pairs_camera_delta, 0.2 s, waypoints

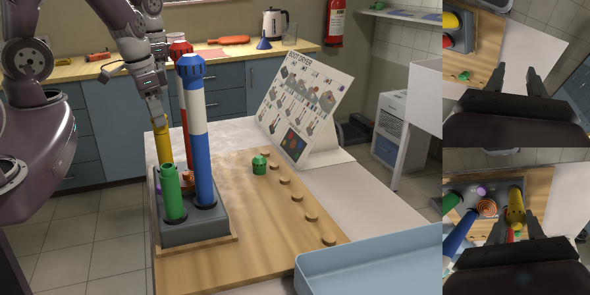R -156 -73 841, 21 84 50, -34 -42 84, 40. L -183 -193 1025, 7 89 46, -35 -41 84, 46. Base. Camera 538, -7 -89 -46

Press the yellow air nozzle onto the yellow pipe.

R: position x=+1 y=+14 z=+6 rotation rx=-0.3 ry=-0.2 rz=+0.4 grip=-10 | L: position x=+0 y=+0 z=+0 rotation rx=-0.1 ry=+0.0 rz=+0.1
